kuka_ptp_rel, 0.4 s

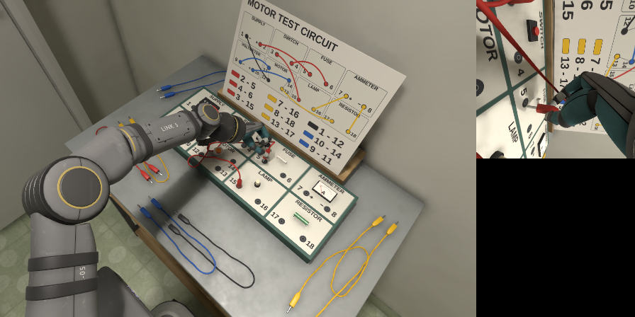R joints -57 65 -49 75 -16 30 28, 622 133 81, 12 -67 -73, 99 17 0, 1, tips 8 29 105, 13 48 105, 6 38 53. Torso joints 541. Base. Camera 220 -93 744, 42 33 -84, 67 -74 4

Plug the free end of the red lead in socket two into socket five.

PTP_REL {A1 -0.05, A2 2.29, A3 -1.01, A4 -1.14, A5 -0.09, A6 -0.76, A7 2.09}
GRIP(0.0)
